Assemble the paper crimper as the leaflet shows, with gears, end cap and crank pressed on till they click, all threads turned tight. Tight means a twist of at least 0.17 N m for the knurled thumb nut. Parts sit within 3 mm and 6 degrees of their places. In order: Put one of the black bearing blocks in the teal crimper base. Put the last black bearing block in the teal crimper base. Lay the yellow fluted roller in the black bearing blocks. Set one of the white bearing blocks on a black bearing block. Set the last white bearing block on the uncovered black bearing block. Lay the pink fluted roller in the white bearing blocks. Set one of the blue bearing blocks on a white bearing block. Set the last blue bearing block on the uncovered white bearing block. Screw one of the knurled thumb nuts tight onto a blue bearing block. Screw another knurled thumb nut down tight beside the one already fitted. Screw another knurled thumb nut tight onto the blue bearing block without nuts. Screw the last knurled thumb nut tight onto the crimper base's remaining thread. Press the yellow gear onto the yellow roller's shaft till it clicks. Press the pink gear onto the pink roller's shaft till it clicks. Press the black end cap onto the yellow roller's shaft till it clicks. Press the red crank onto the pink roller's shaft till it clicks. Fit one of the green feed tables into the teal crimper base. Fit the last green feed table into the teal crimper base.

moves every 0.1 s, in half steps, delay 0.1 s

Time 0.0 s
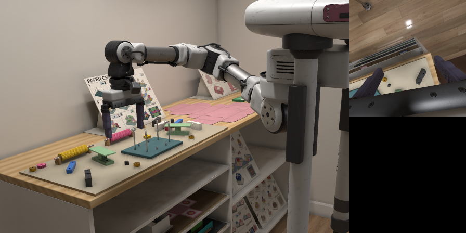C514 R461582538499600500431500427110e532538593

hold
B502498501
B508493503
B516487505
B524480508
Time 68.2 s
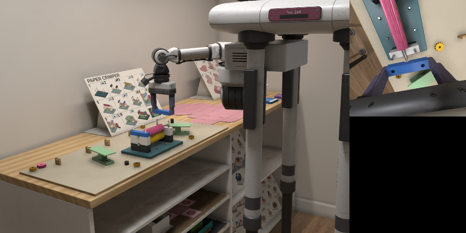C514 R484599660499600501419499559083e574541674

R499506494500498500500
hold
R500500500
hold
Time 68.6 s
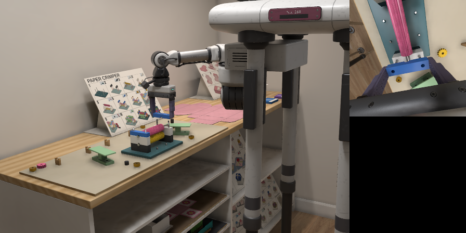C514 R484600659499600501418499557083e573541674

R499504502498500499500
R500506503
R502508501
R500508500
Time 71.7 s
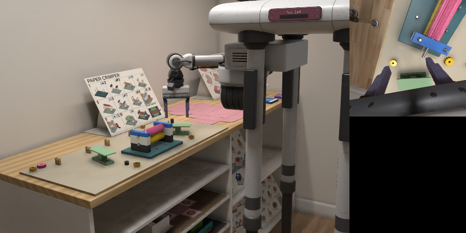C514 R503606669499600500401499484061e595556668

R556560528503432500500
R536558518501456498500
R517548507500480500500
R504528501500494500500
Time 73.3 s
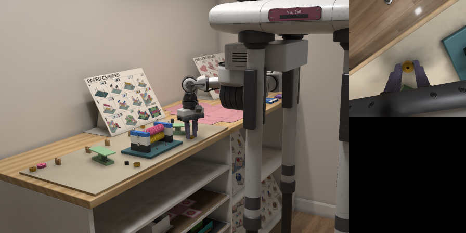C514 R514629674500600500418500443024e603569664

R500500500
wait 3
R498472499500498500500
R493442495500492500500
R478424482500478500500e479466512
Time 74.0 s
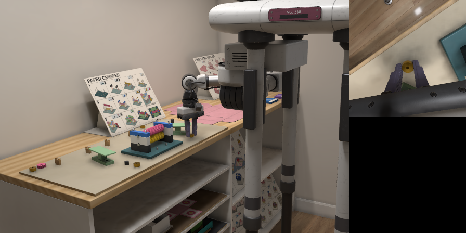C514 R513623673500600501419500441024e603565665

R460418469500462500500e459466523
R445424456500446500500e441470531
R436434449500434500500
R432442444498430499500
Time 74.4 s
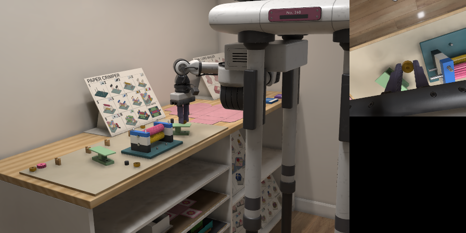C514 R500605663500600501452501412024e591559671

R434448448498434499500
R449472458500448500500
R466498471500466500500
R485506487500482500500
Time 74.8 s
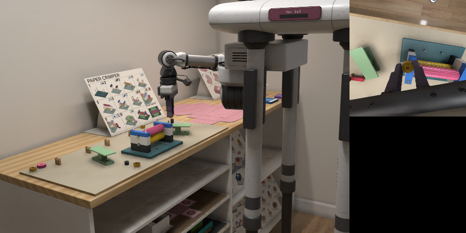C514 R491600655501600501483501402024e577556676

hold
R500500500499500502500
hold
hold
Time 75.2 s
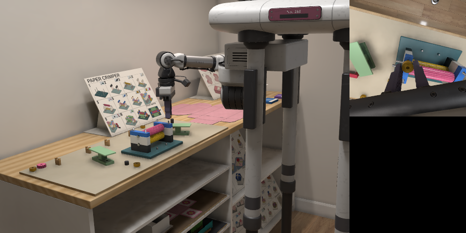C514 R490600655500600500485500401024e576556676

R498504499
R498506499
R498508499
R500510500
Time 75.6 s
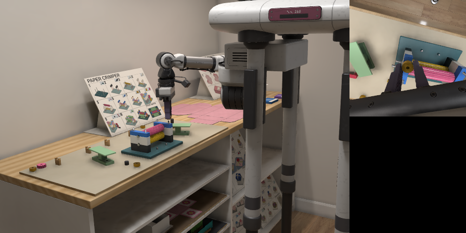C514 R490602655500600500485500401024e576557676

R500512500
R500512500
R500512500
R500510500
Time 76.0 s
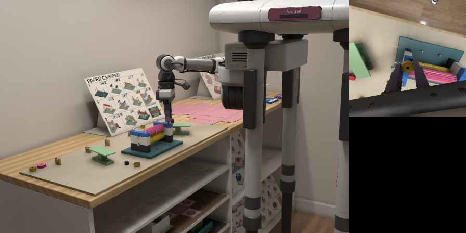C514 R490604655500600500485500401024e576558676

R500506500
hold
hold
R500502500502546501500
R498502499502592501500
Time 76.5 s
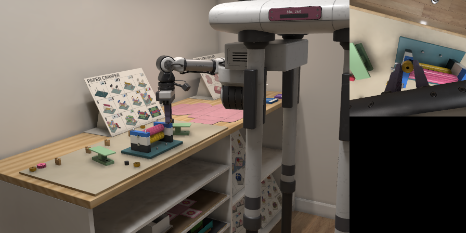C514 R490605655500600501473500404024e577558676

R498502499500610500500
R500502500500612500500
R500502500500614500500
R500502500500614500500
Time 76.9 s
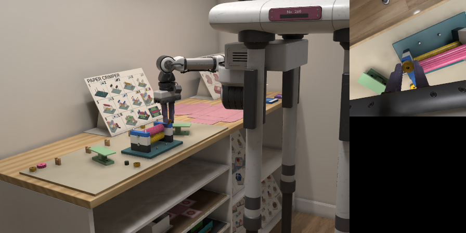C514 R490605655500600501416500446024e578552675

R500502500500612500500
R500502500500612500500
R500502500500612500500
R500502500500614500500
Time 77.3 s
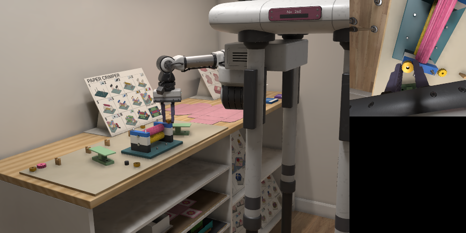C514 R490605655500600501407499536024e578545673

R500502500500614500500
R500502500500612500500
R500502500500612500500e496488495
R500502500500612500500e500494497
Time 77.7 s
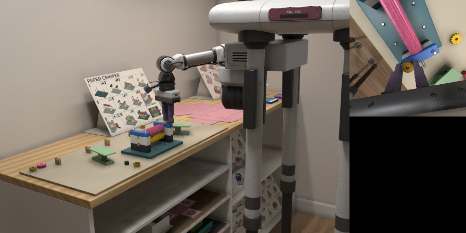C514 R490605655500600501455499589024e578539672

R500502500500612500500e498490496
R500502500500614500500e497502500
R500502500500614500500e496500499
R500502500500612500500e498510503
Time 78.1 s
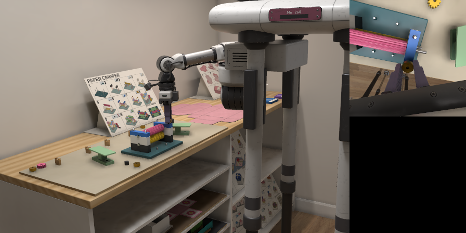C514 R490605655500600501536499593024e578538671

R500502500500612500500e499504502
R500502500500612500500e500492497
R500502500500614500500e497502500
R500502500500614500500e498498499
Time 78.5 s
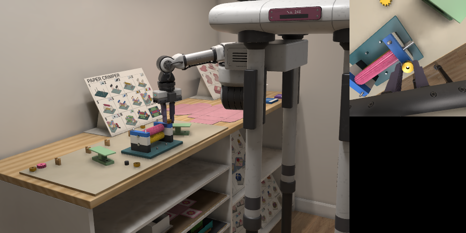C514 R490605655500600501597500525024e578538671

R500502500500612500500e496508502
R500502500500612500513e499504502
R498502499500612500500
R498502499500606500500
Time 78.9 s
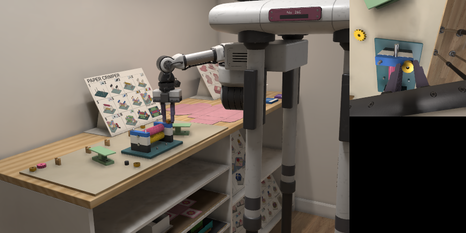C514 R490605655500600501589501454024e578536671

R498502499500566500500
R500500500500524500500
hold
hold
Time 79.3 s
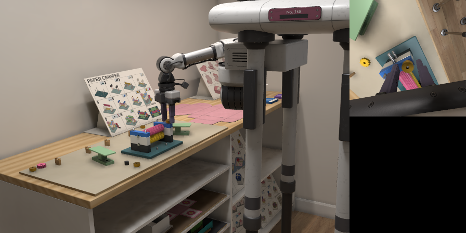C514 R490605655500600501564501423037e578533669

hold
hold
R500500500500452500500e499524509
R500500500500404500500
R499500502500386500500
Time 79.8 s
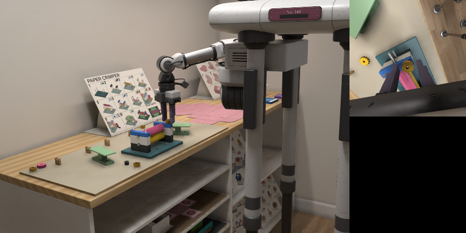C514 R490605655500600501580501440037e578537671

R500500500500386500500
R500500500500386500500
R500500500500384500500e499540512
R500500500500384500500
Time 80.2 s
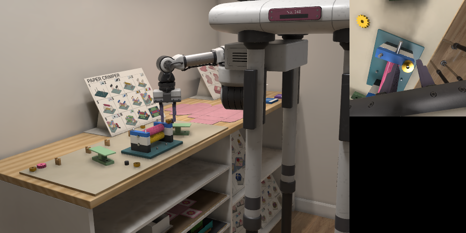C514 R490605655500600500598500521037e578545674

R500500500500384500500
R500500500500386500500
R500500500500386500500
R500500500500384500500
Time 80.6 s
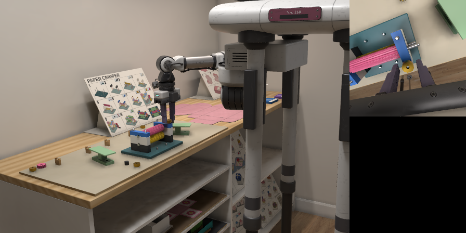C514 R490605655500600500548500588037e577552675

R500502500500384500500
R500500500500384500500e495536507
R500500500500386500500
R500500500500386500500
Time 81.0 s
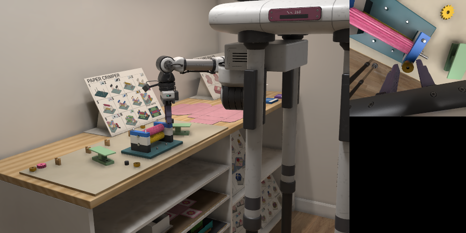C514 R490605655500600501465499594037e576559676

R500500500500384500500e501490498
R498500499500384500500
R500500500500386500500
R500502500500384500500e500504500
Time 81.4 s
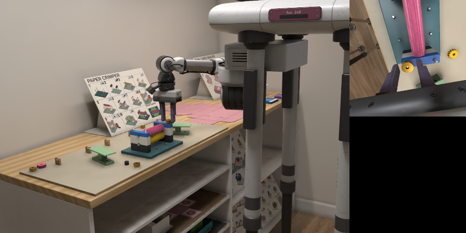C514 R490605655500600501403500525037e576560677

R500500500500384500500e507482497
R500500500500386500500
R500500500498386499500
R500500500498384499500e500498500
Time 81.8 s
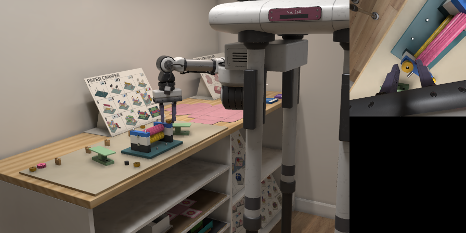C514 R490605655499600501412500453037e576560677

R500500500500384500463e502480497
R500500500502384501500
R500500500500392500500
R500500500500432500500
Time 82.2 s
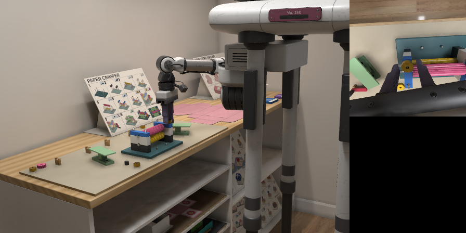C514 R490605655500600501487500401037e576560676

R500500500
hold
hold
hold
hold
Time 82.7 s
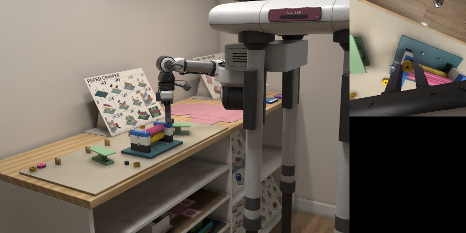C514 R490605655500600501498501400024e576561677

R500500500500546500500
R500500500500592500500
R500500500500612500500
R500500500500612500500
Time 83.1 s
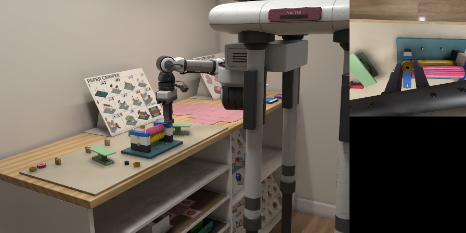C514 R490605655500600501447500415024e577557676

R500500500500612500500
R501500498500612500500
R500500497500614500500
R500500497500614500500
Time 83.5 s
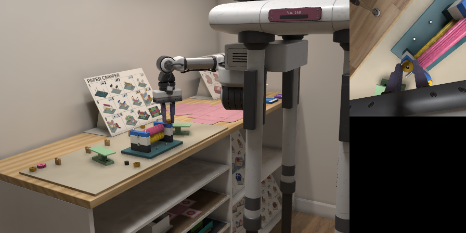C514 R490605655500600501401500483024e578551675

R498500499500612500500
R498500499500612500500
R498500499500612500500
R498500499500612500500
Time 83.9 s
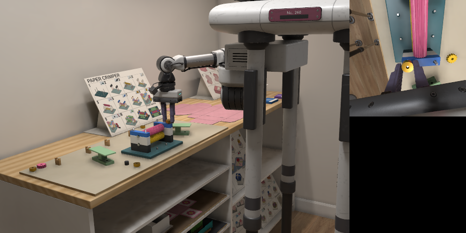C514 R490605655500600501428499569024e578544673

R498500499500612500500
R498500499500614500500e499472492
R498500499500614500500e497498500
R498500499500612500500
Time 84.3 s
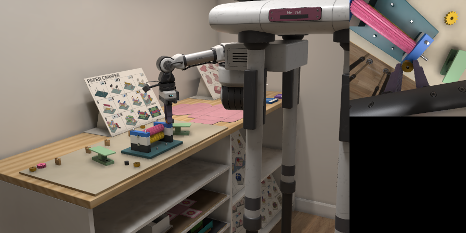C514 R490605655501600501493499600024e578539672

R497500500502612501500e497500500
R497500500502614501500e499506502
R497500500502614501500
R497500500502612501500e502502501
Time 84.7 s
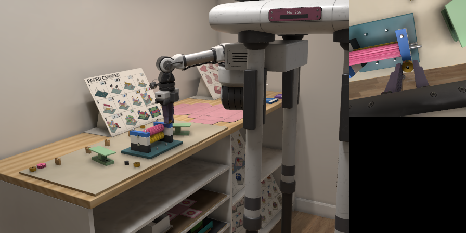C514 R490605655501600501570499572024e578537671

R497500500502612501500e499504502
R497500500500612500500e500506503
R499500502500612500500e499504502
R499500502500614500500
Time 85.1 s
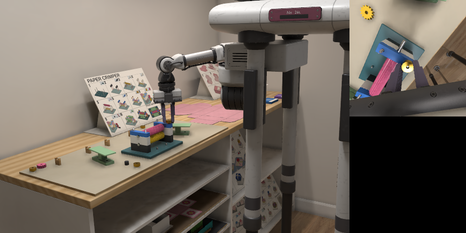C514 R490605655500600500600500497024e578539671

R499500502500614500500e500500500
R499500502503608500513e500506503
R499500502501588498500
R500500500500562500500
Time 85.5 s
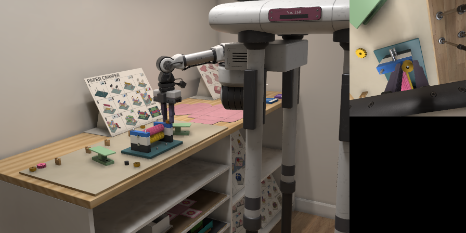C514 R490605655500600500566500425033e578537671

R500500500500534500500
hold
hold
hold
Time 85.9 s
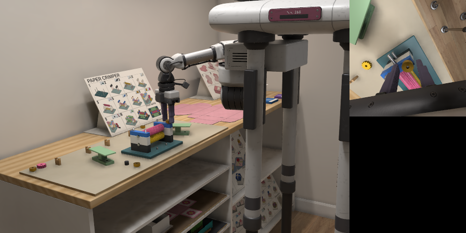C514 R490605655500600501558500419037e578536670

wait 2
R500500500500452500500
R500500500500404500500
R500500500500384500500
R500500500500382500500e500546514
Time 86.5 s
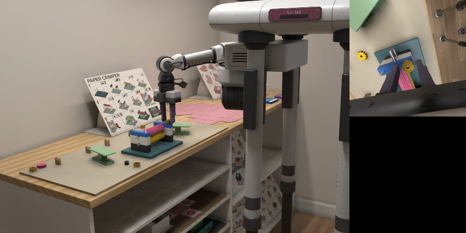C514 R490605655500600501588500452037e578541672

R502500501500382500500
R502502501500384500500
R500500500500384500500
R498500499500382500500
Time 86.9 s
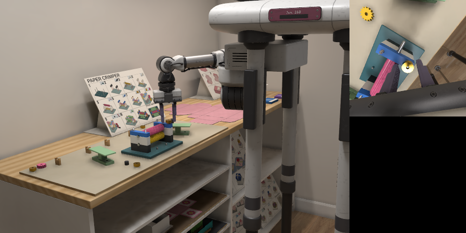C514 R490605655500600501593500536037e578549675

R500500500500382500500
R500500500500384500500
R500500500500384500500
R500500500500384500500e494534505
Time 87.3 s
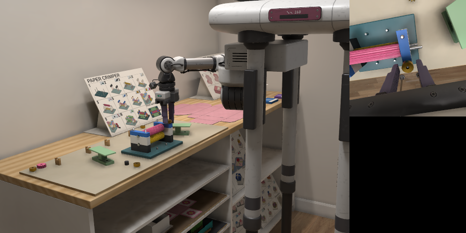C514 R490605655500600501532499595037e577555676

R500500500500382500500
R500500500500382500500
R500500500500384500500e501490498
R500500500500384500500
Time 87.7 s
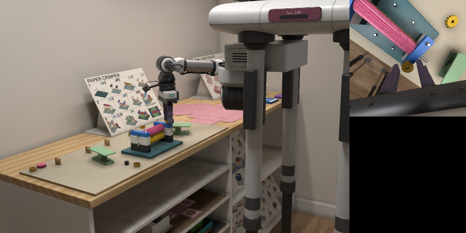C514 R490605655500600501439499580037e576559676

R500500500501384498500
R500502500500382500500e497508500
R500502500498382499500e504484498
R500500500500384500500
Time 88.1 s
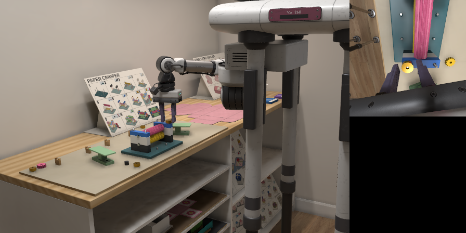C514 R490605655500600501400500505037e576559676

R500498500500384500500
R500500500500382500500e500502500
R500500500500382500500e500484497
R501500498500384500463
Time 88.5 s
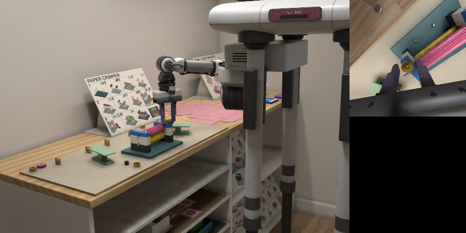C514 R490605655499600501424500435037e577559676

R500500500500384500500
R499500502500390500500
R500500500501430498500
R500500500
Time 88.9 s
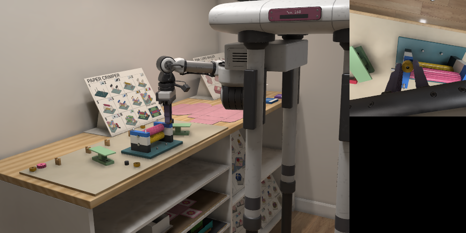C514 R490605655500600500495500400022e576562677

hold
R500500500500500500500
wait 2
R500500500500546500500
R500500500500594500500
